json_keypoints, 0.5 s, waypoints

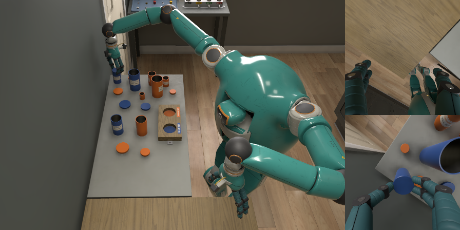R 314 -701 104, -1 1 -100, -11 99 1, 35, tips 0 -25 145, 12 27 146, -12 26 146. L 420 254 229, 0 0 -100, 0 -100 0, 126, tips 0 75 145, 12 -74 147, -12 -74 147. Base. Camera 877 561 1119, -42 -56 -71, -81 59 1
{"right": {"points": [315.3, -702.1, 224.5, 317.1, -728.3, 104.2, 311.4, -674.1, 104.7], "thumb": [0.0, -25.2, 144.7], "index": [11.5, 26.7, 146.2], "middle": [-11.5, 26.2, 146.2]}, "left": {"points": [419.8, 253.4, 348.7, 419.8, 180.6, 228.5, 419.8, 326.7, 228.8], "thumb": [0.0, 75.1, 145.4], "index": [11.5, -74.1, 146.5], "middle": [-11.5, -74.1, 146.5]}, "base": [0.0, 0.0, 0.000]}

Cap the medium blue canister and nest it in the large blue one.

{"right": {"points": [373.5, -606.9, 274.5, 373.5, -626.4, 154.4, 369.4, -586.9, 154.5], "thumb": [0.0, -10.5, 139.8], "index": [11.5, 14.8, 143.2], "middle": [-11.5, 14.3, 143.2]}, "left": {"points": [419.8, 253.6, 347.9, 419.8, 180.7, 227.8, 419.8, 326.8, 228.0]}, "base": [-0.1, 0.1, 0.000]}
